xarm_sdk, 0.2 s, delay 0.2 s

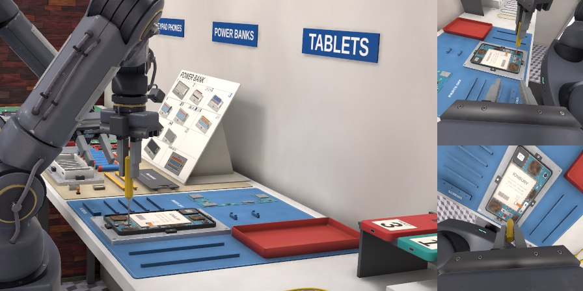R 328 5 983, 1 -1 -100, 62 -79 1, 15. L 316 186 972, 15 -76 -63, -98 -19 0, 40. Base. Camera -86 -1355 1301, 40 90 -18, 92 -40 4
right.set_servo_cartesian([328.0, 5.0, 982.8, 179.5, -0.1, 38.0])
right.set_gripper_position(115)
left.set_servo_cartesian([316.2, 186.2, 971.8, -179.7, -50.9, -79.4])
left.set_gripper_position(306)
base.move(0.0, 0.0, 0.0)

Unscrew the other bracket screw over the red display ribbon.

right.set_servo_cartesian([328.3, 4.9, 988.8, 179.9, 0.1, 34.5])
right.set_gripper_position(0)
left.set_servo_cartesian([316.4, 186.2, 971.7, -179.7, -50.9, -79.4])
base.move(-0.1, 0.1, 0.0)
